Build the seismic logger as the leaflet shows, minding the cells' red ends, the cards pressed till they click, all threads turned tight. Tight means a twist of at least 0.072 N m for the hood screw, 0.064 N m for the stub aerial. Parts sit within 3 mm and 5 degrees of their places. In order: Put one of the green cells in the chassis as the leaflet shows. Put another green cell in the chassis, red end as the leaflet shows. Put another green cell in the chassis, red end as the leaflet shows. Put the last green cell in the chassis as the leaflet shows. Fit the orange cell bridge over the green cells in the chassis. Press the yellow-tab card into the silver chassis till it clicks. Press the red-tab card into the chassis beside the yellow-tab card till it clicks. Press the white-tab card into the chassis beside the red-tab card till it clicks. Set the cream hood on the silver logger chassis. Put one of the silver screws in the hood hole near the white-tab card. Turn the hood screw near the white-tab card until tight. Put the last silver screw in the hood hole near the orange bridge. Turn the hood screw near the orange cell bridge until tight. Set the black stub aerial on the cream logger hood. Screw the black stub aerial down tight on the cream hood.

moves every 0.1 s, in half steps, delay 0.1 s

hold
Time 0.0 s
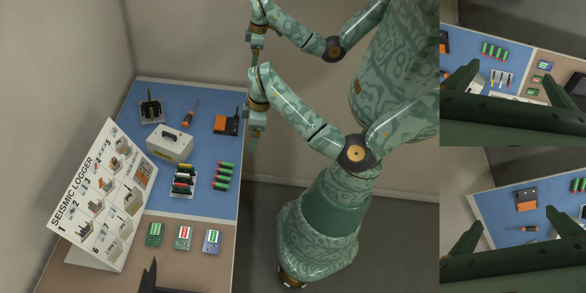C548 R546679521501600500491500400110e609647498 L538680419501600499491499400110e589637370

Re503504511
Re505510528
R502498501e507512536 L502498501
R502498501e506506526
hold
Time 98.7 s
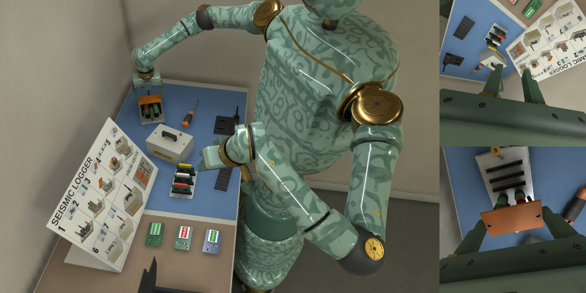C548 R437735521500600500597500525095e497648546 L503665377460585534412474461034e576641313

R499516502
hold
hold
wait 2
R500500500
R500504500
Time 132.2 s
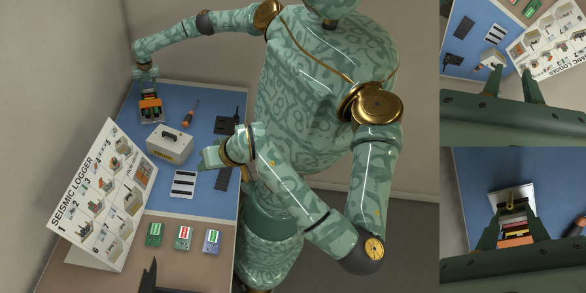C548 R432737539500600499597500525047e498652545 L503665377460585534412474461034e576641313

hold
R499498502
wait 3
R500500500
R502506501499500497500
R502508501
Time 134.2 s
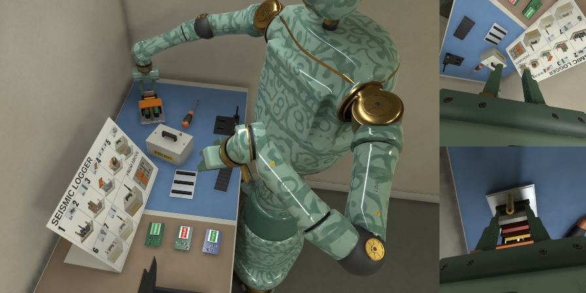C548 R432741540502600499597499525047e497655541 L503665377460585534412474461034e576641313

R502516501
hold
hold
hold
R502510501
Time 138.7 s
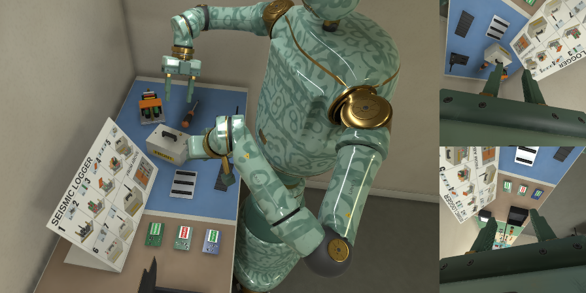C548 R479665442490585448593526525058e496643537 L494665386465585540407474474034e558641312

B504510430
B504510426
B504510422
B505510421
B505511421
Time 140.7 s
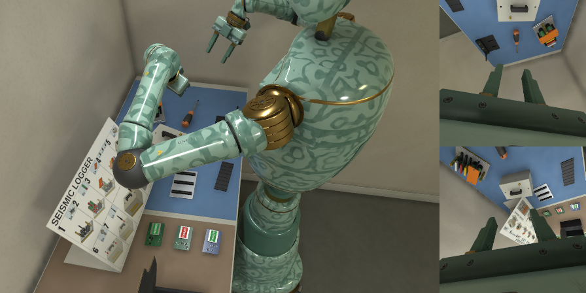C548 R507665503455585473581526447058e589643554 L475665454506585552419474552034e463641358

B504498465
B505498456
R502498501 B506498448
B507497441
B508497434
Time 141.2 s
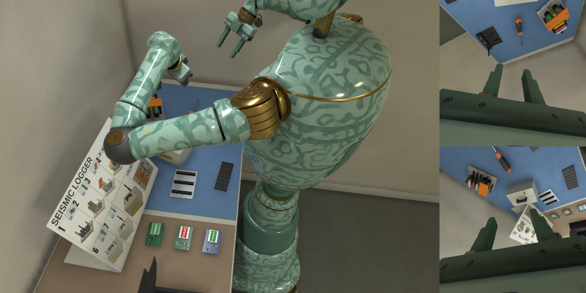C548 R517665514452585479573526436058e606643553 L479665471514585551427474563034e453641377

B509497429
B509496425
B509496422
B509496421
B509496421
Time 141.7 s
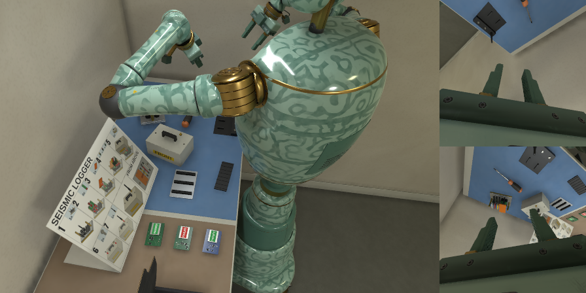C548 R541665531448585493552526419058e637643544 L492665500527585545447474581034e441641416

B509496422
B509497424
B509497427
B508497432
B507497438
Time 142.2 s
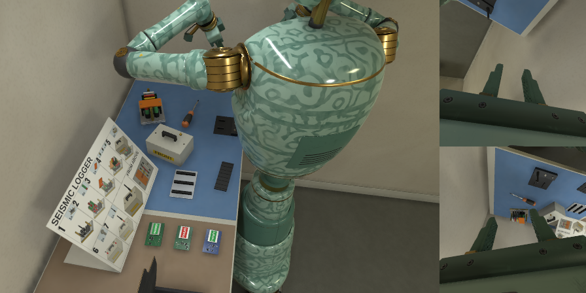C548 R570665541448585509526526407058e666643526 L515665525539585535473474593034e442641460

B507497444
B506498452
B505498460
B504499469
B502499480
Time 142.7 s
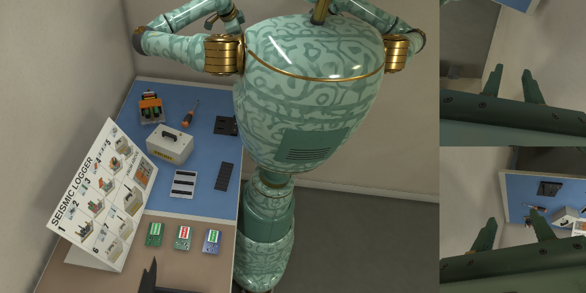C548 R592665543451585519507526404058e682643508 L534665538545585526492474596034e449641489

B501499489
hold
hold
hold
Le506514501
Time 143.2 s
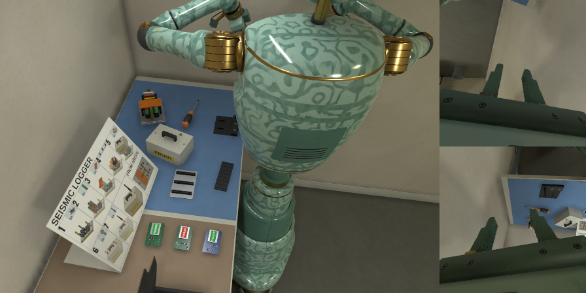C548 R596665542452585521503526403058e685643504 L538665540546585525496474597034e452641495

Le517540503
Le528558504
Le535562503
Le539562503
Le545564502
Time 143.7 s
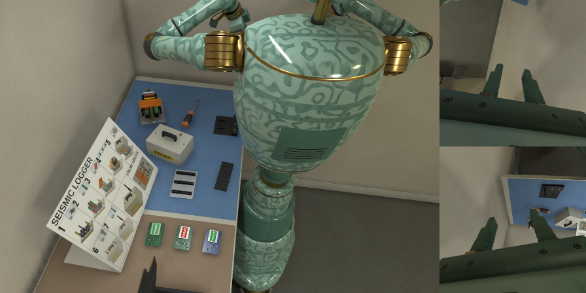C548 R596665542452585521503526403058e685643504 L538665540547585525496474597034e457652495

Le549560502
Le539542503
hold
hold
hold
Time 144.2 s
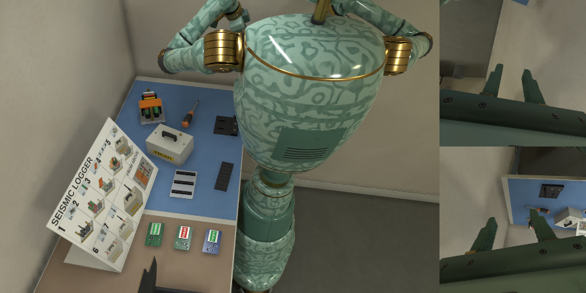C548 R596665542452585521503526403058e685643504 L538665540547585525496474597034e467665496

L459534479500506509500
L420568458500512516500e452528418
L405580445500514516500e450534397
L405576440500514516500e454528390
L409572438499514513500e460522379
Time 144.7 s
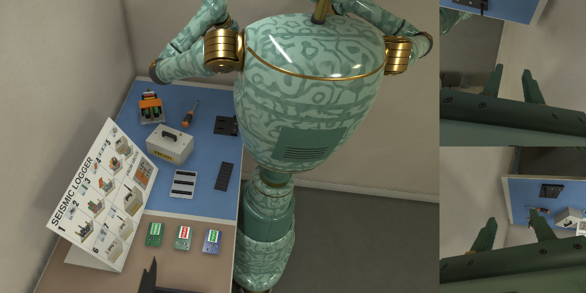C548 R596665542452585521503526403058e685643504 L524677533541589522504474597034e458670481

L412566433500512512500e472518370
L412564428501512510500e485520361
L412562424502514508500e504520361
L413560422501512510500e523520364
L414560420500512512500e538518375
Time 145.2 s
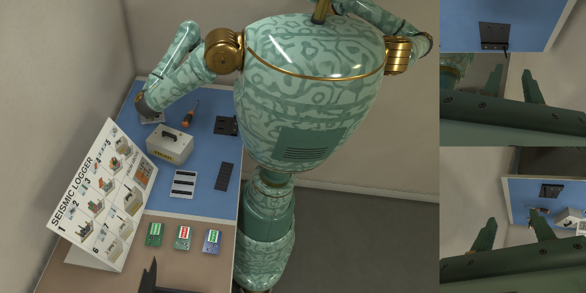C548 R596665542452585521503526403058e685643504 L500695514535592518518474595034e454676445

L415558414498512515500e545510386
L418556409494512519500e550504397
L420554401490512526500e554498407
L425552396487512532500e561498415
L428552396486510533500e574504424
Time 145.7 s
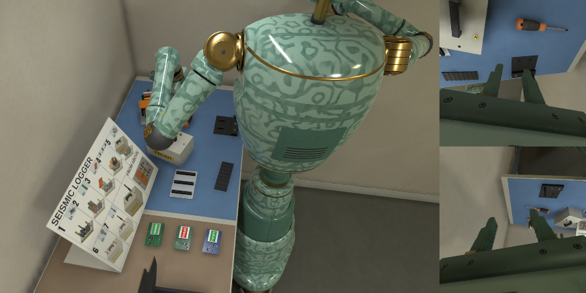C548 R596665542452585521503526403058e685643504 L477710489522597512533481593034e467679414

L434556401486510533500e593514440
L454564431489506524500e597528469
L476568464493504512500e584532497
L492546486496502507500
L499518497
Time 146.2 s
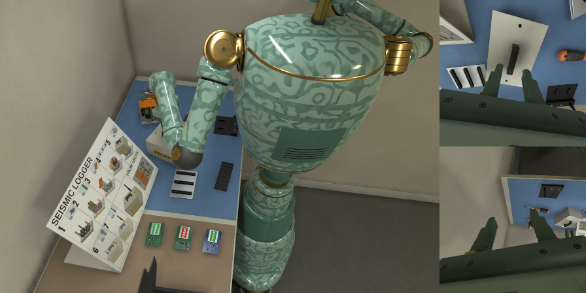C548 R596665542452585521503526403058e685643504 L463726468501600501542499591034e490683402

hold
hold
hold
hold
hold
L499498502
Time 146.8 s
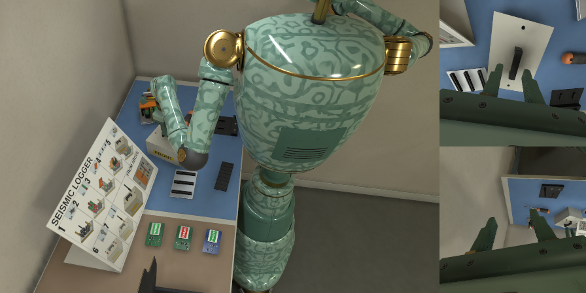C548 R596665542452585521503526403058e685643504 L463728468499600500542500591034e492684403

hold
hold
hold
L503520504
L503538506501500498500
L501538503
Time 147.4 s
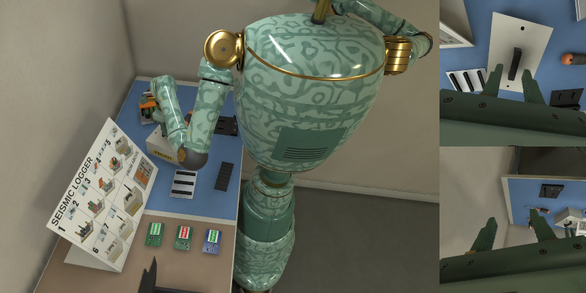C548 R596665542452585521503526403058e685643504 L463730468500600500542500591034e492685404

L500530500
L500526500e517510507
L500524500
L500516500
hold
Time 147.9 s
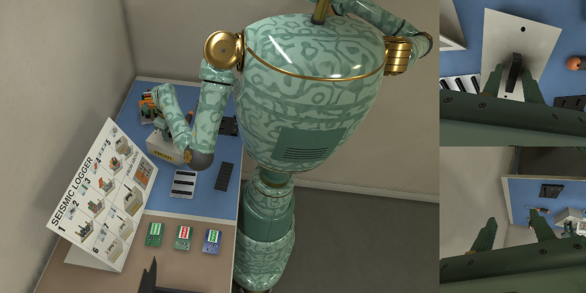C548 R596665542452585521503526403058e685643504 L463739469501600500542500591034e497688405

hold
L500498500500500500473
hold
hold
hold
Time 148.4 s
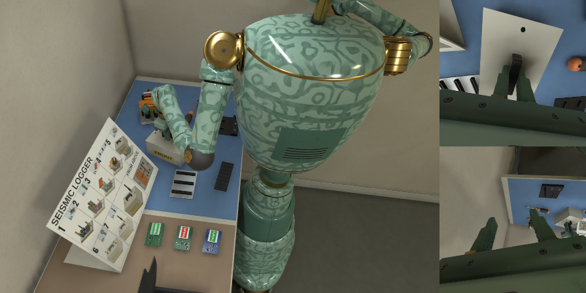C548 R596665542452585521503526403058e685643504 L463740469500600500542500591014e497688405

hold
hold
L501482498
L501460498
L501436498500498500500e474488493
L502422501500494500500e457482495
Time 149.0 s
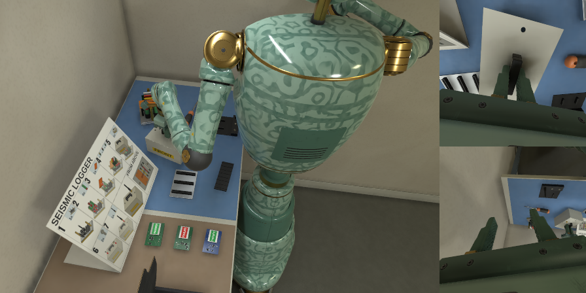C548 R596665542452585521503526403058e685643504 L463734469500600500542500591014e495687405

L503428515498480499500e439482503
L507444529498462499500
L510462540499450497500
L511476545499444497500e436488533
L510482547501442498500
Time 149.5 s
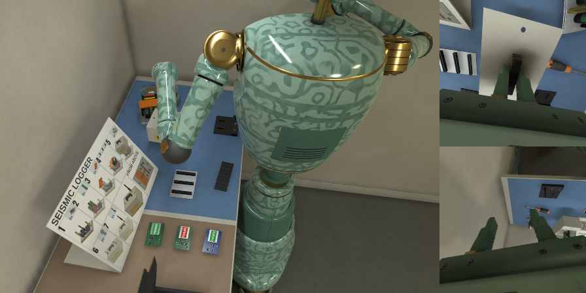C548 R596665542452585521503526403058e685643504 L465719476500600500512500599014e479682406

L510484547500440500500
L511484550500440500500e440484547
L510484551501440498500e446486552
L514486553499440497500e447482558
L516488557499440497500e449480563
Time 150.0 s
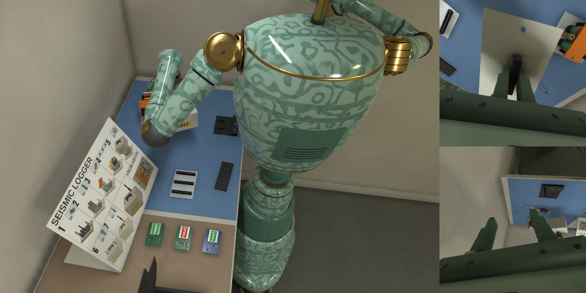C548 R596665542452585521503526403058e685643504 L467715490500600500456500590014e463678419

L516488562500440500500e455482569
L516488566500440500500e463484575
L517488569501440498500e471484578
L517490571501440498500e480488578
L517490573501442498500e489492578
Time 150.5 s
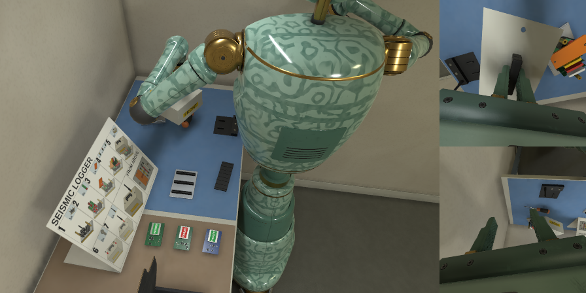C548 R596665542452585521503526403058e685643504 L472712508500600499415500552014e451673438

L514490574501442498500e498496577
L513492576503440499500e507500575
L513494576503440499500e514502574
L508494576501440498500e517502571
L502496570501444498500e521502564
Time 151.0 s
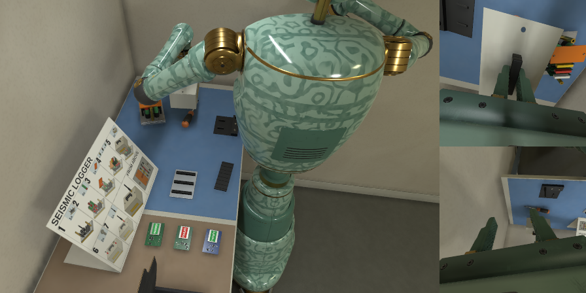C548 R596665542452585521503526403058e685643504 L475711528500600500400500498014e451671460

L484506546503462499500
L469516519502480501500
L476512503500490500500
hold
L500498500
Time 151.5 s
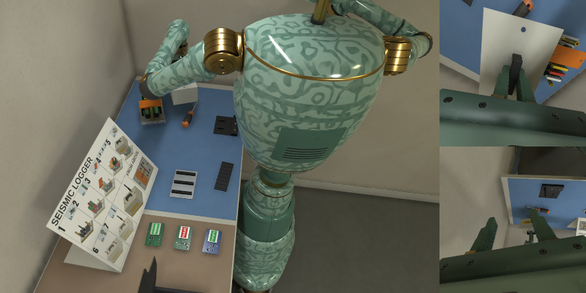C548 R596665542452585521503526403058e685643504 L470713536500600500404500472014e454672467

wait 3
L501498498
hold
L501498498
hold
hold
L465498490502502501500
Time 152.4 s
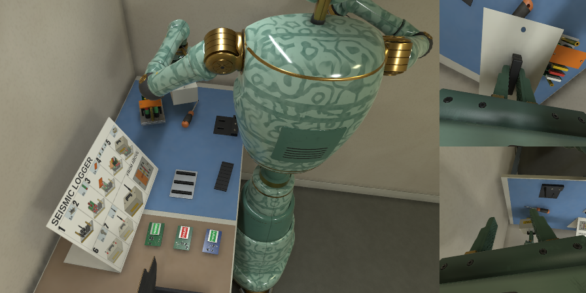C548 R596665542452585521503526403058e685643504 L470713536500600500404500473014e454672467

L430500482e483492468
L414500477500502500500e483492468
L414498477e485490473
L416498478499502502500
L419498480501502503500
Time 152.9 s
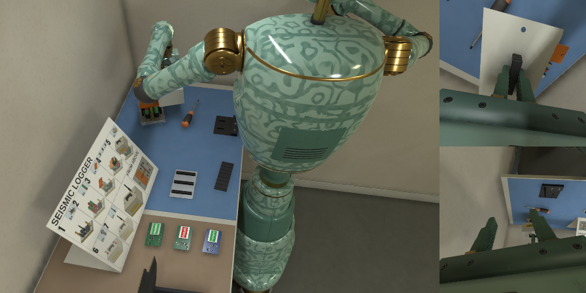C548 R596665542452585521503526403058e685643504 L453714532501600500403501474014e450670461

L427500483501502503500
L440500485e496496491
L458506488
L476514494
L489522496
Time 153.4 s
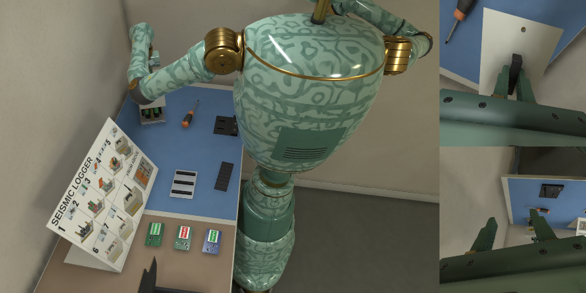C548 R596665542452585521503526403058e685643504 L436715527500600500403500476014e448668457

L497530498
L500536500
L502538501
L500540500
L500542500
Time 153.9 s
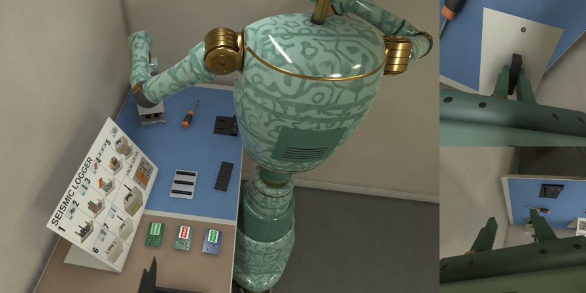C548 R596665542452585521503526403058e685643504 L434724527500600500403499475014e451672457

L500540500
L502536501
L501522498e512514502
hold
hold
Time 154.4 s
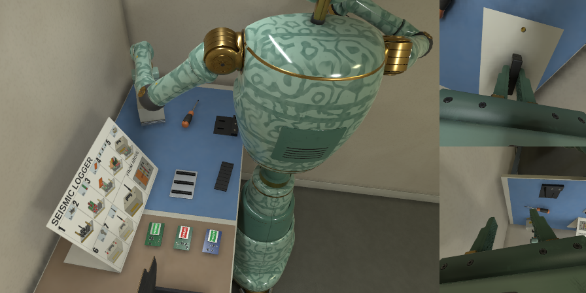C548 R596665542452585521503526403058e685643504 L434734527500600500403500476014e455676458

hold
L500498500
L502500501
L503502499
L503504499
L501506498
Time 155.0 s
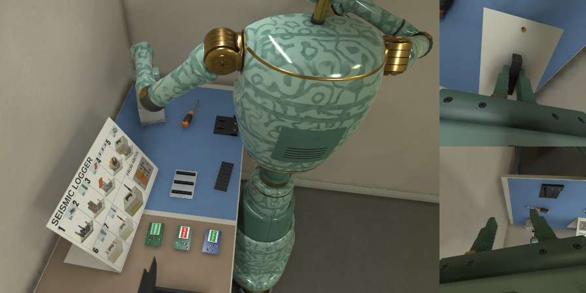C548 R596665542452585521503526403058e685643504 L434734527499600500403499476014e455677458

L500508500
L500508500
L501510498
L501512498
L500500500
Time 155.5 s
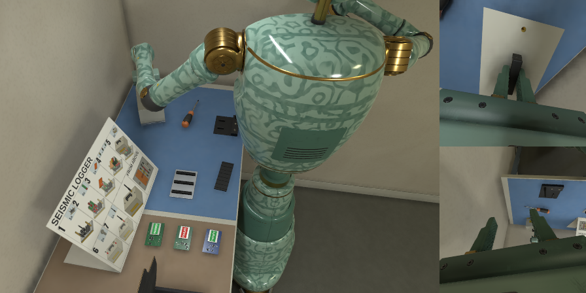C548 R596665542452585521503526403058e685643504 L434736527499600499403499476014e456677459

hold
hold
hold
hold
hold
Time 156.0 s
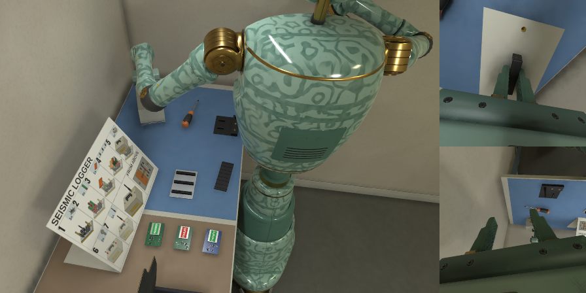C548 R596665542452585521503526403058e685643504 L434736527499600499403499476014e456677458

hold
L501500498
L501502498
L501504498
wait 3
L501500498500502500500
L503498499
L500500500
L500504500
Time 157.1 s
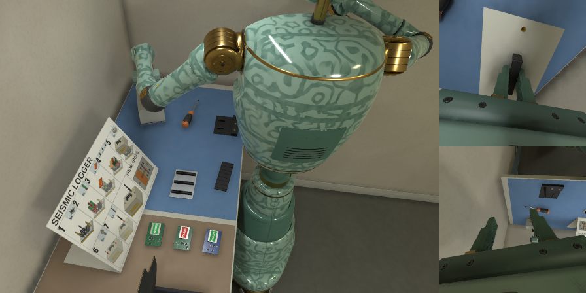C548 R596665542452585521503526403058e685643504 L435736527499600499403499476014e456677458

L500506500
L500506500
L500508500
L501510498
L501512498
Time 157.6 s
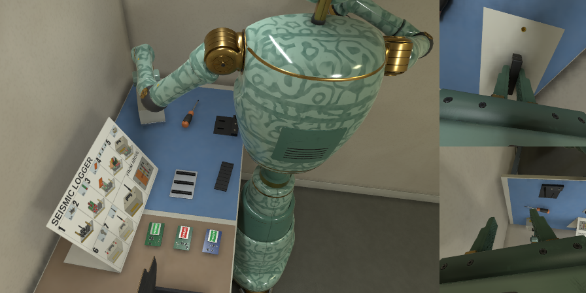C548 R596665542452585521503526403058e685643504 L435737527499600500403499476014e456677458

L500500500
hold
hold
hold
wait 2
L500500500500500500516
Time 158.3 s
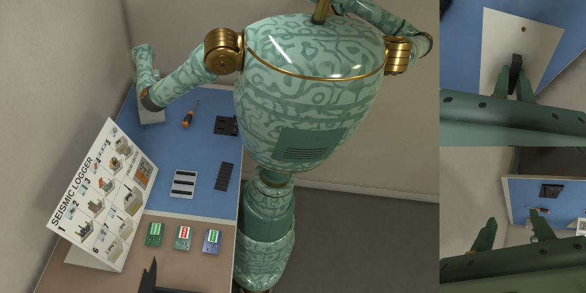C548 R596665542452585521503526403058e685643504 L435737527499600500403499476014e456677458

hold
hold
L501500498
L501492498
L501466498
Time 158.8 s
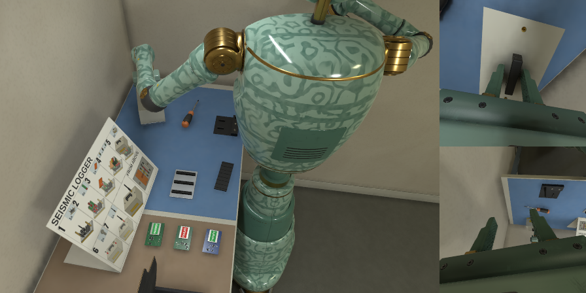C548 R596665542452585521503526403058e685643504 L435737527499600500403499476030e456677458

L501446498
L501462498
hold
hold
L498500499
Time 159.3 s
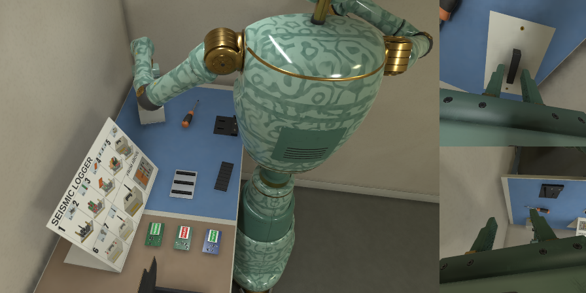C548 R596665542452585521503526403058e685643504 L435729527499600500403499476030e453675457

hold
hold
L498498499
hold
L498500499
hold
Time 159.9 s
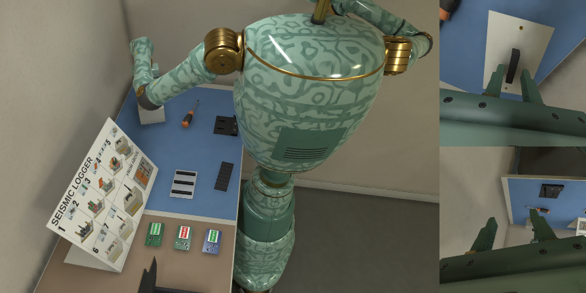C548 R596665542452585521503526403058e685643504 L434729527499600500403499476030e453675457

hold
L537486491501498498497
L578476484501494498493
L606484479500490500500e509514471
L621498476498488499500e518522476
L625506476499488497500e520522481
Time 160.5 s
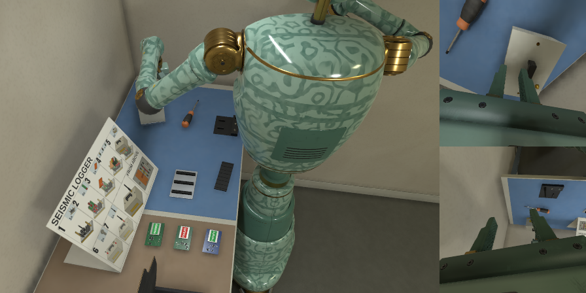C548 R596665542452585521503526403058e685643504 L448726524499600500404499472023e454676452

L630506476499490497500e522522489
L628506475499490497500e526522498
L628506475499488497497e531526506
L628504475498488499500e537530511
L630504476498488499500e543532517
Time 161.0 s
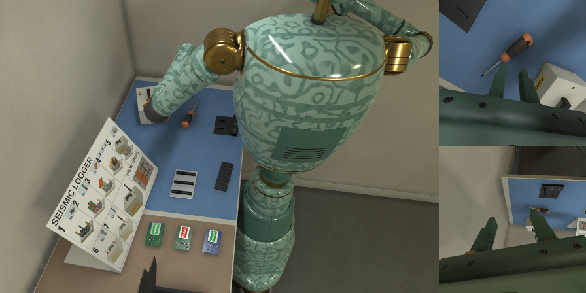C548 R596665542452585521503526403058e685643504 L482727518500600500408500462022e460682450

L630504476501488498500e550534521
L627506477501488498500e558534523
L626506474499488497500e567534524
L620508477499490497500e573534520
L597524483499492497500
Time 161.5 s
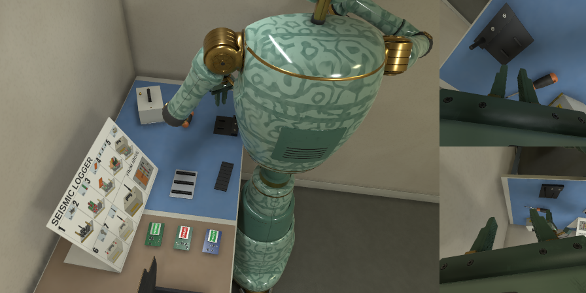C548 R596665542452585521503526403058e685643504 L518729511500600501412500452020e475692456

L569538488500494500500
L534528492500496500500
L511508497
hold
hold
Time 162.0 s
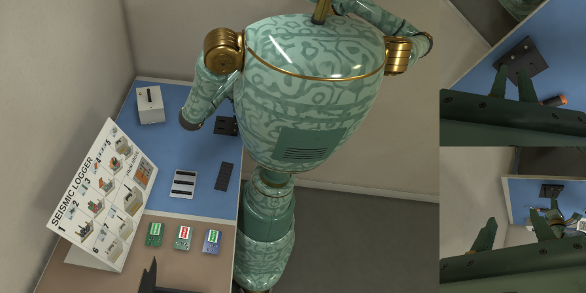C548 R596665542452585521503526403058e685643504 L534734509500600500415500447020e487696456

hold
L498500499
L497514501
L494540503
L494560503
L496570503
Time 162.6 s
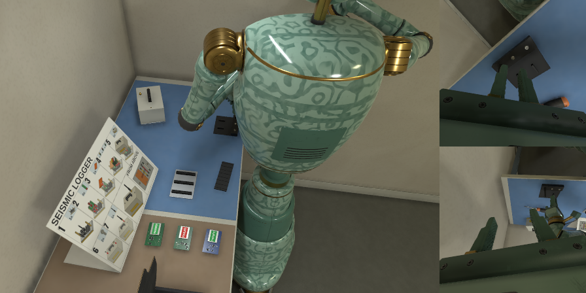C548 R596665542452585521503526403058e685643504 L533739509500600500415500447020e486696455

L499566502
L500550500
L500528500
hold
hold
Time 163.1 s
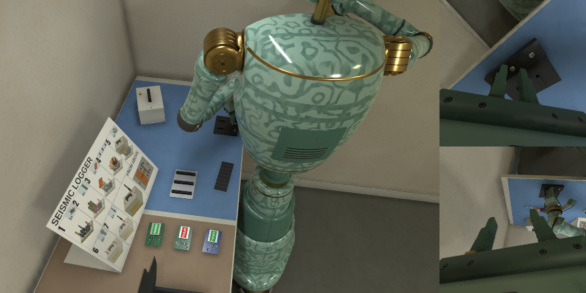C548 R596665542452585521503526403058e685643504 L533753509500600500415500448020e486696454

hold
hold
hold
L502500501
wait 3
L501500498
L502504497
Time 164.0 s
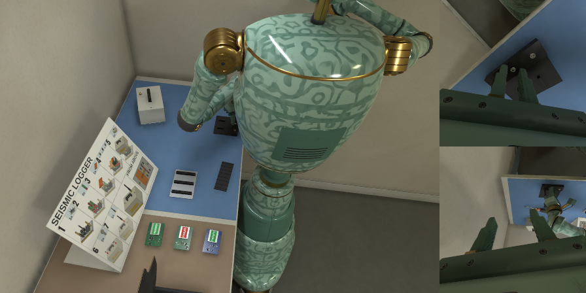C548 R596665542452585521503526403058e685643504 L533754510500600500415500448020e486696454

L502508497
L501508498
L500508500
L500510500
L500500500
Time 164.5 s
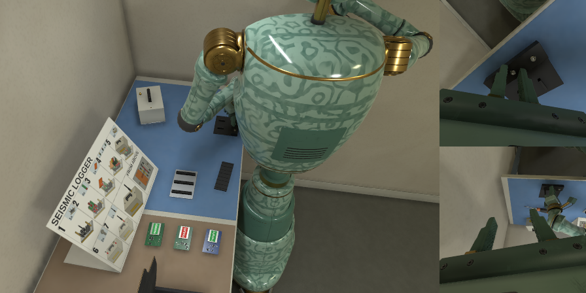C548 R596665542452585521503526403058e685643504 L533755509500600500415500448020e486696454

hold
hold
hold
hold
hold
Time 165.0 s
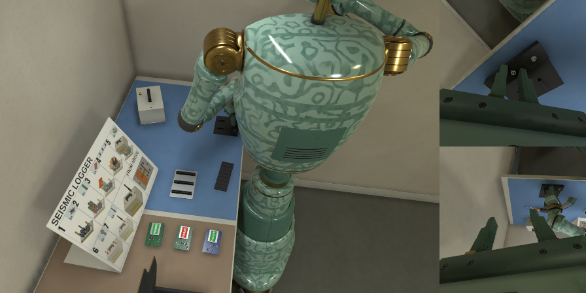C548 R596665542452585521503526403058e685643504 L533755509500600500415500448020e486696454

L498498499
L497498498500500500480
hold
hold
hold
hold
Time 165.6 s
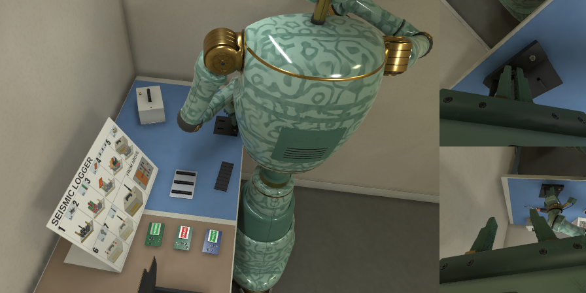C548 R596665542452585521503526403058e685643504 L533755509500600500415500448008e486696454

hold
L500482500
L500460500
L501430498
L497408498499498502500
L478408506499488502500
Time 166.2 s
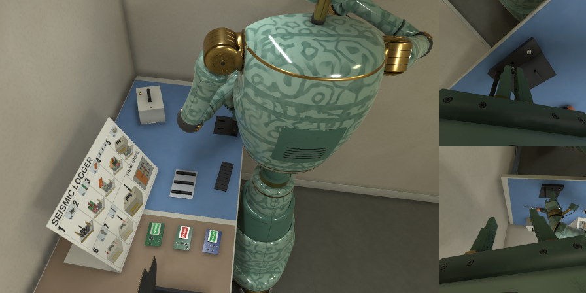C548 R596665542452585521503526403058e685643504 L533744509500600501415501447008e486696454

L452424517500476500500
L419452526500462500500
L393474537499448502500
L384484541500442500500e453480502
L382486540500440500500e457480499
